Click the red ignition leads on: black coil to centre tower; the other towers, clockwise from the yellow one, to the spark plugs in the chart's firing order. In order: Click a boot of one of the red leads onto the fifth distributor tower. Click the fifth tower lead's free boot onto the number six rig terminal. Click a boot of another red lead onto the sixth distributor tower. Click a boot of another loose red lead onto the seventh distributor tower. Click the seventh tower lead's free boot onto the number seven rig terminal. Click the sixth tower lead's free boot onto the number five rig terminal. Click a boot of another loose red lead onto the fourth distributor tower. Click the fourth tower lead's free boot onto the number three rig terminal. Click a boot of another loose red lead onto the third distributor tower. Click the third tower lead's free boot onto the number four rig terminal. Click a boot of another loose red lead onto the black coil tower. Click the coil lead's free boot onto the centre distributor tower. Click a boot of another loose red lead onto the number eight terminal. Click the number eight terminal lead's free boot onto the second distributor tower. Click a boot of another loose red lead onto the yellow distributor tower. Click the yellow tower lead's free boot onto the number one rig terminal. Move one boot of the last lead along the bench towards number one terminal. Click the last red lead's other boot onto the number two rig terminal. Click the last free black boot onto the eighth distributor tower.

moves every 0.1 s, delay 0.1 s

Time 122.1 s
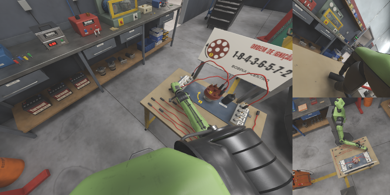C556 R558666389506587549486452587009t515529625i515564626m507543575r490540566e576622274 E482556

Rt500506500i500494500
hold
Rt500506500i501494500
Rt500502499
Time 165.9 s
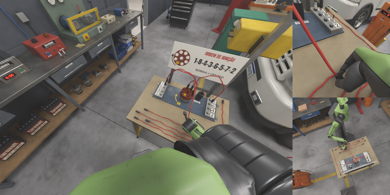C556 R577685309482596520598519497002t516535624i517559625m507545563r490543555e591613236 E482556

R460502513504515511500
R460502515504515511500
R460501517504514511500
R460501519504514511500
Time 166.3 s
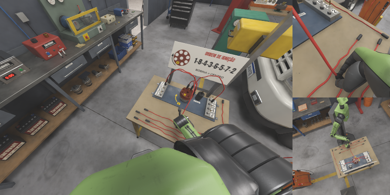C556 R560685315473591531591535478002t516535624i517559625m507545563r490543555e578623238 E482556

R461501522504515511500
R462501524504515511500
R462501528504515511500
R462502531503515511500
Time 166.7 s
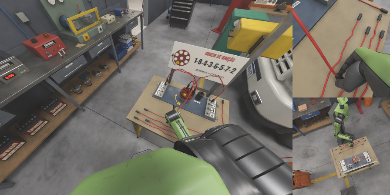C556 R544685324467584543578550462002t516535624i517559625m507545563r490543555e563630244 E482556

R463503534502514510500
R465504536501514509500
R467506538500513508500
R470509539498512506500
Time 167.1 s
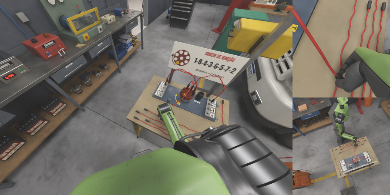C556 R529686339466577553561561449002t516535624i517559625m507545563r490543555e549633256 E482556

R474511539496510504500
R478511537493507502500t504521492
R484507529490505500500
R489503521488503498500
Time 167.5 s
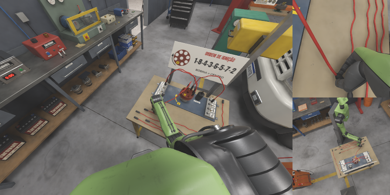C556 R518691355469579554549561438002t516535624i517559625m507545563r490543555e537630275 E482556

R494499513488501498500
R497497508490501498500
R499497503
R500499501498500500500
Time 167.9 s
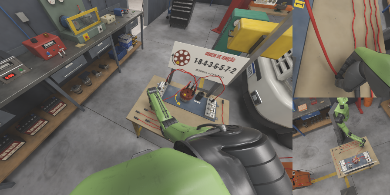C556 R515692361473586543548550428002t517535624i517559625m507545563r490543555e531624291 E482556

R500500500
R500500500500500500500
Rt502516494i501484494
Rt501506498i500494498
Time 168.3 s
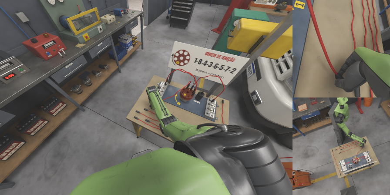C556 R514691362474588540548548427002t517535624i517559625m507545563r490543555e531623292 E482556

Rt500499500i501501500
R500499500t499498500i501502500
Rt500497500i501502500
Rt500498500
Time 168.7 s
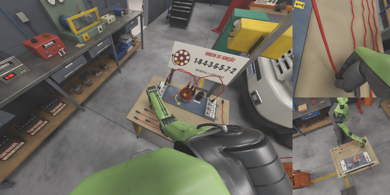C556 R514691362474588540548548427005t517533624i517562625m507545563r490543555e531623292 E482556

Ri500501500
Rt500499500m500500501r500500501
Rt499499500i499501500m500499505r500498505
Rt498498500i498501500m500499506r500497506
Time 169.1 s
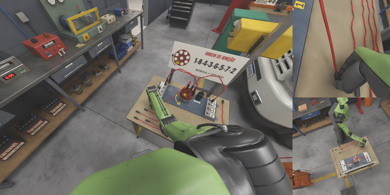C556 R514691362474588540548548427008t517531624i517563625m507545563r490543556e531623292 E482556

R500498499m500500506r500498507
R498490499499498500500m500500503r500499505
R496482498499494501500m500500502r500500504
R493482497499488502500m500500502
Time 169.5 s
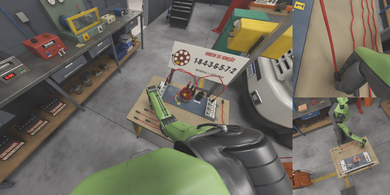C556 R515691362474588540549547427009t515530624i516564625m507545569r490540563e531623292 E482556

R491487493500484503500
R489490492501482504500m499500502
R489492491501481504500m499500502
R490493492501481504500
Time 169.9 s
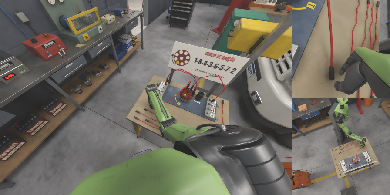C556 R510683359463587533561550438009t515530624i515564625m506544572r490540566e531625288 E482556

R490493491502481504500m500500502
R490493490502481504500
R490493488502480504500m500499501
R490492488502480503500
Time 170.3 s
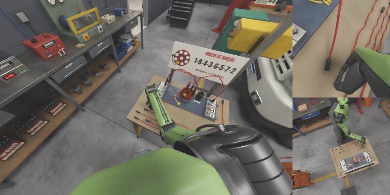C556 R506680355450584523573555458009t515530624i515564625m506544574r490540566e531627283 E482556

R491491487502479503500
R491491487503479503500
R491491485503478503500
R491490484504477503500
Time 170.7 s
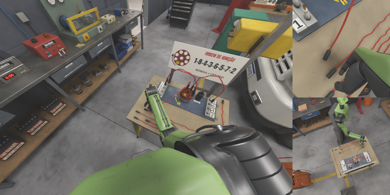C556 R502677349441581509579559484009t515530624i515564625m506543574r490540566e531629278 E482556

R492490483504477503500
R493489482504476503500
R493489481504476502500
R494488480505475502500
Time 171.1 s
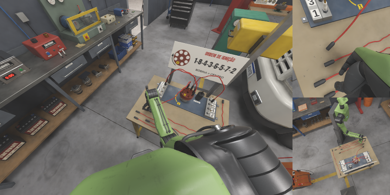C556 R499672342438578493577563514009t515530624i515564625m506543574r490540566e531631271 E482556

R495487480506474502500
R496486478506473502500
R497486477506473501500
R499485476507472501500
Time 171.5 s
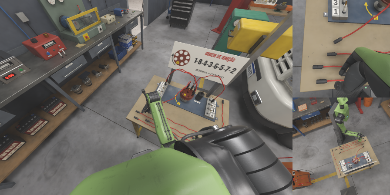C556 R497667333441578476564562545009t515530624i515564625m506543574r490540566e531632263 E482556

R500484476508472500500
R501485477507473500500
R502486478507475499500
R502488481507478499500
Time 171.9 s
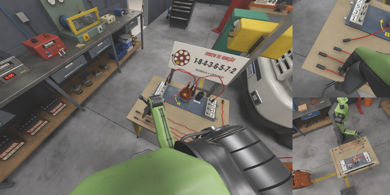C556 R497661323452580465543557570009t515530624i515564625m506543574r490540566e531633255 E482556

R502489485506482499500
R501494491503489499500
R500498496
hold
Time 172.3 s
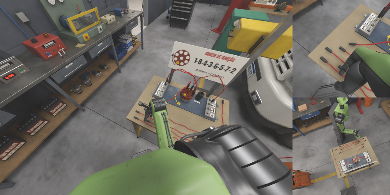C556 R499656316464584460520549585009t515530624i515564625m506543574r490540566e531633249 E482556

hold
R506506515504499498500
R513513531508498495500
R519518543511497493500
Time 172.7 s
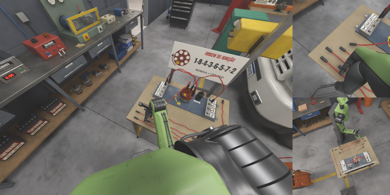C556 R499656316465585460520549585009t515530624i515564625m506543574r490540566e532633250 E482556

R522520548512496493500
R522521549514496493500
R522523548514495494500
R521525544514495494500
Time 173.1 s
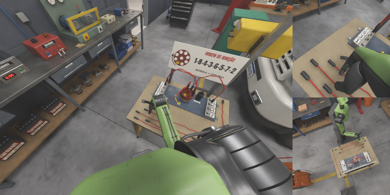C556 R508666337476594474519530593009t515530624i515564625m506543574r490540566e540633259 E482556

R519525540514494495500
R517523534513494496500
R516520528512495497500
R514516521510496497500
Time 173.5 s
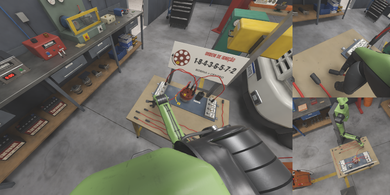C556 R516676354485598490512511599009t515530624i515564625m506543574r490540566e546632265 E482556

R512512516508497498500
R507507509505498499500
hold
R501500500
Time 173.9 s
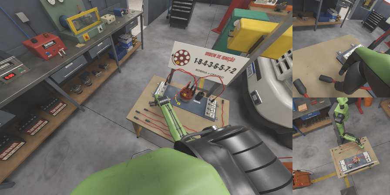C556 R521681362488599501508500600009t515530624i515564625m506543574r490540566e549632267 E482556

hold
R499501500t500498500i500502500
R492509502500500502500
R485516503500500504500
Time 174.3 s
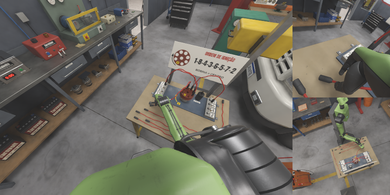C556 R521682362488599501507500600010t515529624i516565625m506543574r490540566e549632267 E482556

R487519502
R492517501500500502500
R497515500
R499512499
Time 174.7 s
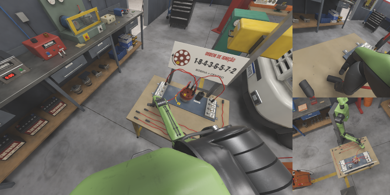C556 R516689363484599501507500600012t515528624i516566625m506543574r490540566e546632268 E482556

hold
R500502500
hold
R500500500t500504500i500496500
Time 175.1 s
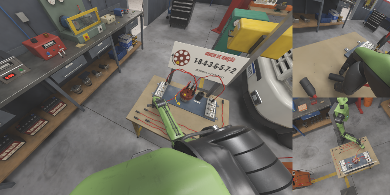C556 R516692363484599501507500600012t515528624i516566625m506543574r490540566e545632268 E482556

hold
Rt500504500i500495500
Rt500503500i500495500
Rt500503500i500495500
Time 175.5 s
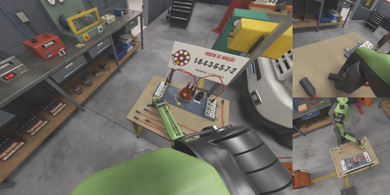C556 R516692363484599501507500600006t515531624i516561626m506543574r490540566e545632268 E482556

Ri500496499
Rt501511497i502488496m500500498r500500498
Rt502519493i503481492m500500497r500500497
Rt503522491i504480491m500500497r500500497
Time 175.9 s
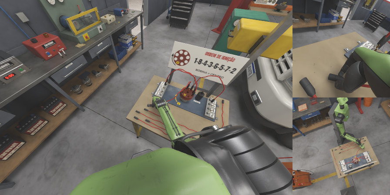C556 R516692363484599501507500600004t515532624i516559625m506543573r490540565e545632268 E482556

Rt502523492i504478491m500500497r500500497
Rm500500497r500500497
Rm500500497r500500497
Rt504521492m500500497r500501497
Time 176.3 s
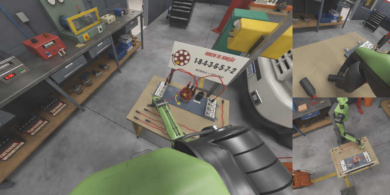C556 R516692363484599501507500600002t514534624i518558626m506544569r490540561e545632268 E482556

R500499500t504519493i501480491m500500497r500501497
R500489500503499500500t504513496i500486495m500500497
R501476501506498500500t504509498i501490497m500500497r500501498
R503469504509495498500t503510497
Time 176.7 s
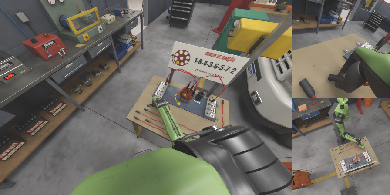C556 R516690363484599502507499600002t515533624i516558625m506544566r490541557e546632267 E482556

R506468508512491494500t501510497m500501498r500501499
R508471512513488490500r500501499
R509473515514486488500
R510475516514486486500
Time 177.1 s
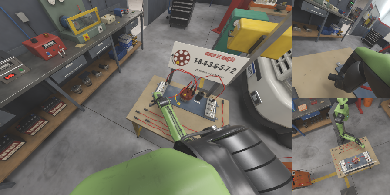C556 R519676367492598518492481598004t516533624i516559626m506545563r490543556e550632265 E482556

R510476516515486485500
R511477517515485483500
R512478519515485481500
R512480521515486479500t500511497i502489496
